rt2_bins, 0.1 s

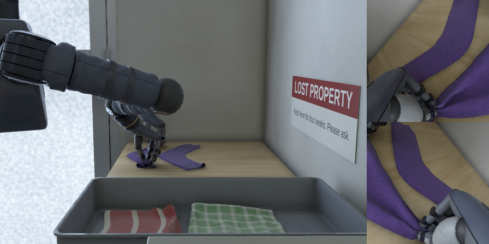R 469 69 16, 0 0 -100, 100 -5 0, 1, tips 15 35 125, 22 50 125, 3 51 125, -13 47 122, -27 49 109. L 589 279 16, 0 0 -100, -68 73 0, 0, tips 15 -37 125, 21 -51 126, 5 -50 125, -13 -47 122, -28 -49 110. Base. Camera -65 -1179 355, 47 87 -15, 88 -47 0

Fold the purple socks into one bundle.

0 129 127 139 128 128 128 255 128 128 128 128 127 127 128 128 128 128 128 128 128 128 128 129 128 138 128 128 128 255 128 128 128 128 128 128 128 128 128 128 128 128 128 128 128 128 128 128
